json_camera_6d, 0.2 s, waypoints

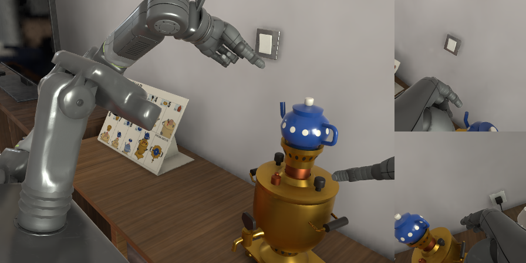R 258 60 516, -39 12 92, 92 -5 39, 96, tips 15 -12 123, 21 106 124, 4 106 125, -13 107 122, -28 104 102. L 120 -146 702, 80 55 22, -2 39 -92, 28, tips 15 -17 125, 15 -76 126, 7 -43 74, -10 -40 66, -21 -39 60. Camera 652, 4 -92 -39
{"right": {"position": [0.258, 0.060, 0.516], "rotation": [-0.095, -0.991, 0.090, 0.918, -0.052, 0.393], "gripper": 0.096, "thumb": [0.015, -0.012, 0.123], "index": [0.021, 0.106, 0.124], "middle": [0.004, 0.106, 0.125], "ring": [-0.013, 0.107, 0.122], "little": [-0.028, 0.104, 0.102]}, "left": {"position": [0.120, -0.146, 0.702], "rotation": [0.597, -0.734, -0.324, -0.018, 0.391, -0.920], "gripper": 0.028, "thumb": [0.015, -0.017, 0.125], "index": [0.015, -0.076, 0.126], "middle": [0.007, -0.043, 0.074], "ring": [-0.010, -0.040, 0.066], "little": [-0.021, -0.039, 0.060]}}

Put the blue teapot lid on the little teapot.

{"done": true}
